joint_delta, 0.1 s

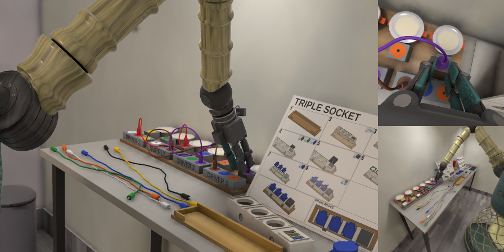R joints 146 31 -6 114 -94 -25 95, 721 -507 911, 36 -26 -89, -57 -82 0, 28. Torso joints 603. Camera -924 -935 1422, 91 33 -24, 35 -94 4

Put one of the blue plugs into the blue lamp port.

R526499501508548482446500
